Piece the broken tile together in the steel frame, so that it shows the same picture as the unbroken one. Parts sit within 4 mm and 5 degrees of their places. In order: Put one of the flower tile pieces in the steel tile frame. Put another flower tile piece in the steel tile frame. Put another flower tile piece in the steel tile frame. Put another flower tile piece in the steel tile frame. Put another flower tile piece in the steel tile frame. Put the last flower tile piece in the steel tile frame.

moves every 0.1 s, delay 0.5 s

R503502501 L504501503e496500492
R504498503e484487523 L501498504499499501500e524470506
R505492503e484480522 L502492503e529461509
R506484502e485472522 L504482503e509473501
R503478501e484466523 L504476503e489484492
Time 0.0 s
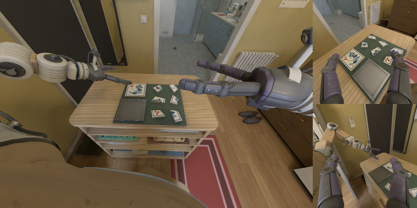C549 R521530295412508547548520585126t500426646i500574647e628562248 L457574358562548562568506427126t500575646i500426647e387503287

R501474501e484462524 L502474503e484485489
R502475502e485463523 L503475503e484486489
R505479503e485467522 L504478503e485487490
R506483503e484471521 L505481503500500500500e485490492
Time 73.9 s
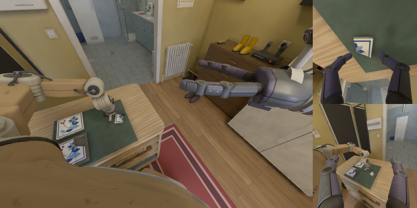C550 R521530296412508547548520585126t500426646i500574647e629561247 L437647349494595532402500482064t500541646i500460646e401558314

hold
hold
hold
L503501498
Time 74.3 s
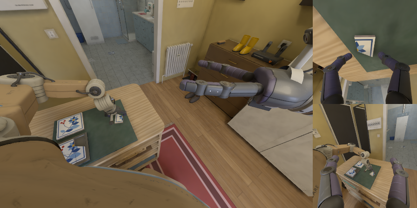C549 R521530296412508547548520585126t500426646i500574647e629561247 L438648350495594533402501482064t500541646i500460646e401558314

L502501498
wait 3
L504502499
L503505499499499501500
L503510499
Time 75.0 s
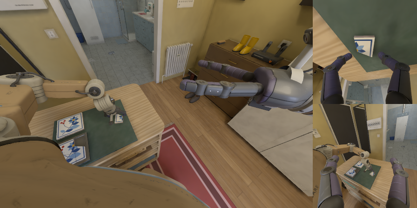C549 R522530296412508547548520585126t500426646i500574647e629561247 L437648349495594533402501482064t500541646i500460646e400558314

L503515499
L503517499
L503517499
L503512499
L503507500
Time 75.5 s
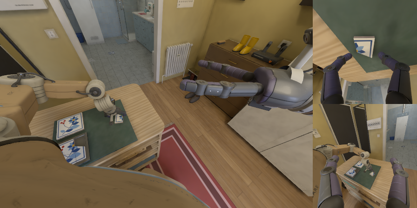C549 R522530296412508547548520585126t500426646i500574647e629561247 L437650349494594533402500482064t500541646i500460646e401559314

hold
hold
L502502499499500501500
Li500499501
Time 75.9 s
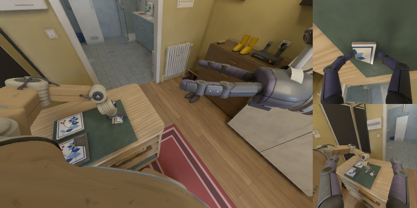C549 R522530296412508547548520585126t500426646i500574647e629561247 L437656349494594533402500482064t500541646i500460646e402562314

hold
Lt500494500i500506501
L503503499t500488500i500512500
Lt500488500i500512500
L502503499t500489500i500512500
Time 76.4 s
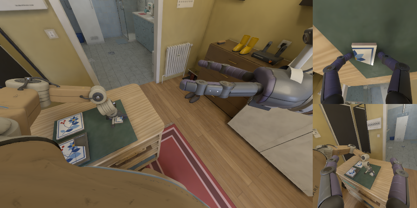C549 R521530296412508547548520585126t500426646i500574647e629561247 L437656349494594533402500482065t500541646i500459646e401562314

Lt500503500i500512500
Lt500499500i500502500
Lt500494498i500510498
Lt500487497i500517496
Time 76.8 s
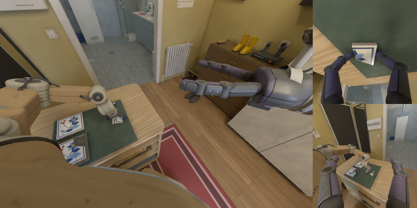C549 R521530296412508547548520585126t500426646i500574647e629561247 L437656349494594533402500482053t500532646i500462647e401562314

Lt500486496i500522495
L501501499
L502497499i500522496
L502489499
L503480499499501501500t500488497
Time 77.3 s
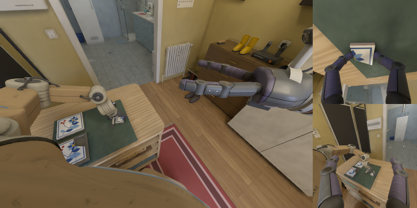C549 R521530296412508547548520585126t500426646i500574647e629561247 L437656349495594533402501482048t500528645i500463646e401562314

L501476496498506502500
L497475492496513503500
L491480489493522504500
L486488485492529505500
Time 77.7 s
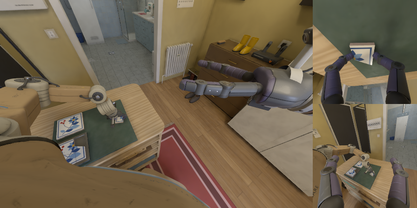C550 R521530296412508547548520585126t500426646i500574647e629561247 L437654349494594533402500482046t500528645i500465646e401561314

L484494483492534505500
L483498482491537504500
L483500483492537503500
L482501483493537502500
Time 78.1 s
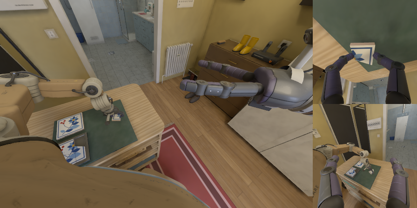C549 R521530296412508547548520585126t500426646i500574647e629561247 L434644346496596529400495501046t500528646i500465646e396555312

L482500482494538501500
L483500483494537500500
L482501482495538499500
L482501482495538498500
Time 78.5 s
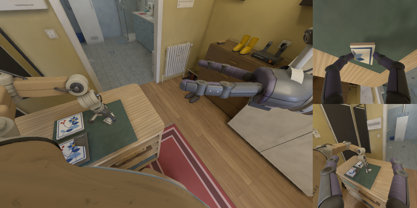C549 R522530296412508547548520585126t500426646i500574647e629561247 L426643339503598519414493551046t500528646i500465646e388550304

L482500483496538497500
L483500483497538496500
L483501483498538495500
L483501483499538494500
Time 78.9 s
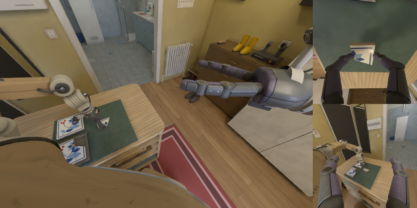C549 R522530296412508547548520585126t500426646i500574647e629561247 L417643332510599508454497589046t500528646i500465646e381545296

L483500483499537493500
L483500482499537492500
L483502483500537491500
L483504483501537490500
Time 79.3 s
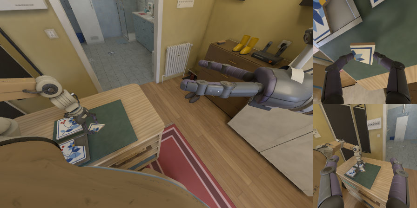C549 R522530296412508547548520585126t500426646i500574647e629561247 L408643324517599497508502600046t500528646i500465646e378542290

L486507485501532490500
L489510487501526492500
L494511491501518494500
L499510494501510497500
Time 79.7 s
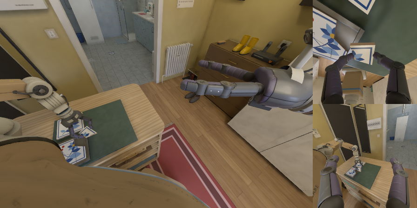C549 R522530296412508547548520585126t500426646i500574647e630561247 L399643316523596486559498581046t500528646i500465646e377539287

L502507497
L504504499
L504502500499500500500
hold
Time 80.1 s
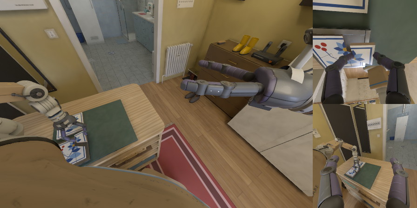C549 R522530296412508547548520585126t500426646i500574647e630561247 L393646311528593478584488553046t500528646i500465646e377540287

hold
hold
hold
hold
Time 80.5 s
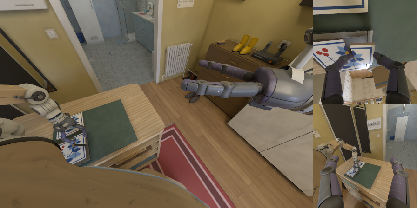C549 R522530296412508547548520585126t500426646i500574647e630561247 L393648310528593477586487550046t500528646i500465646e377541288

L505501500
L505502500500500499500
L505504500
L505507500
L505509500
L504509500
L504507501
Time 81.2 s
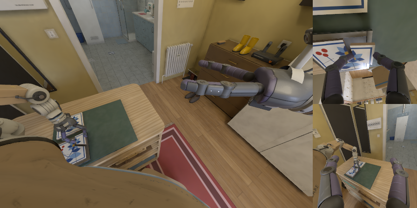C549 R522530296412508547548520585126t500426646i500574647e630561247 L393649311528593477586486550046t500528646i500465646e377542288

L503504502
hold
L503500501
hold
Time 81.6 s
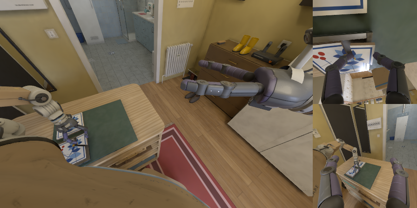C549 R522530296412508547548520585126t500426646i500574647e630561247 L394652311529593477586486550046t500528646i500465646e378543290

hold
hold
hold
Lt500490497i500515497
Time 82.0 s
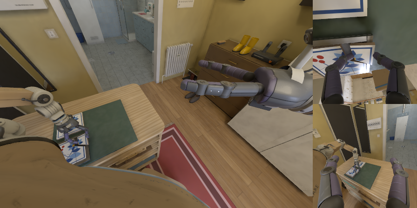C549 R522530296412508547548520585126t500426646i500574647e630561247 L393653311529593478586486550046t500528646i500465646e378544290

Lt500497499i500505499
Lt500501500i500499500
Lt500503500i500497500
Lt500503500i500497500
hold
Lt500505500i500499500
L504500499499500502500i500502500
L504499499497500504500
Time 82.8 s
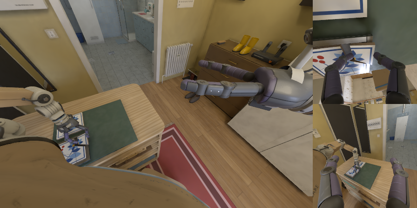C549 R522530296412508547548520585126t500426646i500574647e630561247 L393653312529593478586486550050t500530646i500463646e378544290

L506498500494500509500
L506497500492500513500
L506497500492500512500
L505498499494500508500
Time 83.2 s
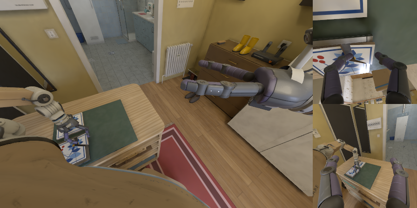C549 R522530296412508547548520585126t500426646i500574647e630561247 L393653312528593477586487550056t500535646i500462646e379544291

L502499498497500504500
L499500496
L495501494
L494501494
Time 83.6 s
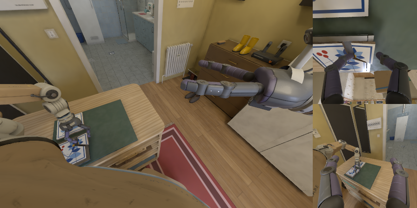C549 R522530296412508547548520585126t500426646i500574647e629561247 L394652312514594469586504550056t500536646i500464646e381548295

L494500494
L495500495
L498501496
L501501497
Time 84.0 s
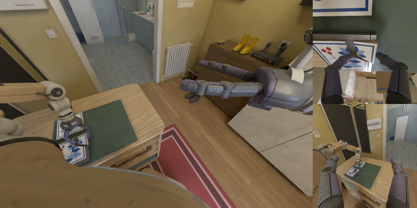C549 R522530296412508547548520585126t500426646i500574647e629561247 L392652310511594467586508550056t500536646i500464646e382548295

hold
hold
hold
L506500500501499501500t500512500i500488500
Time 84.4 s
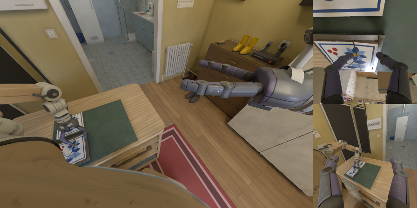C549 R522530296412508547548520585126t500426646i500574647e630561247 L388652309511594467586508550056t500536646i500464646e381547294

L507498501503499501500t500514500i500486500
L507493501505500502500t500512500
L507487501507500503500
L507479501507500502500
L506473502507500502500
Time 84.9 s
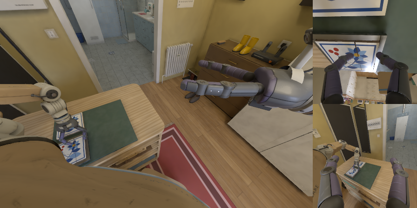C549 R522530296412508547548520585126t500426646i500574647e630561247 L388652309510594468586508550060t500539646i500462647e380547294

L507470505507500503500
L509468509509500504500
L511471513512500505500
L511476514513500506500
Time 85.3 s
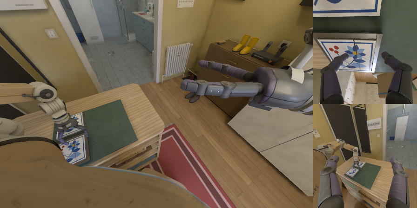C549 R522530296412508547548520585126t500426646i500574647e630561247 L389646309507597477586506551083t500550646i500450646e377541288

L512485514513500507500
L512494514513500507500
L512498513512500506500
L512500511511499504500
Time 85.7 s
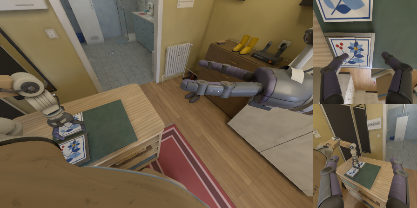C549 R522530296412508547548520585126t500426646i500574647e630561247 L391634313500600492586504551084t500551646i500450646e375533281

L510501507507499503500
L507500504503500502500
L507500502
hold
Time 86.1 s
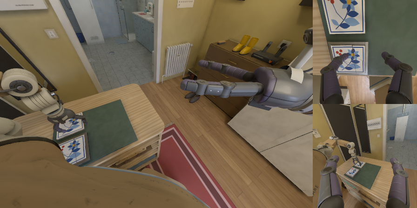C549 R522530296412508547548520585126t500426646i500574647e629561247 L393629320490599513586502551084t500551646i500450646e374532279

hold
hold
hold
hold
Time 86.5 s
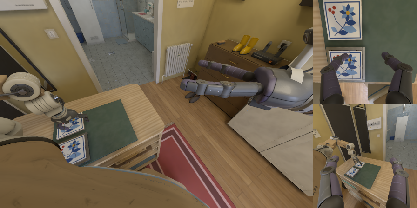C549 R522530296412508547548520585126t500426646i500574647e629561247 L394629322487597520586501551084t500551646i500450646e374532280

hold
hold
hold
hold
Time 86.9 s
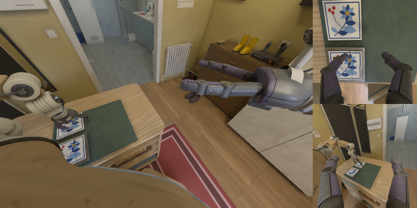C549 R522530296412508547548520585126t500426646i500574647e629561247 L394629322487597520586501551084t500551646i500450646e374532280

hold
hold
hold
hold
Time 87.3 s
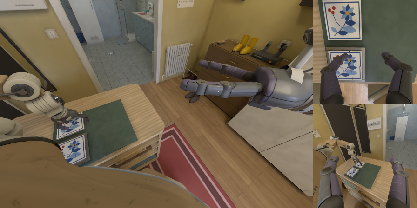C549 R522530296412508547548520585126t500426646i500574647e629561247 L394629322487597520586500551084t500551646i500450646e374532280

done
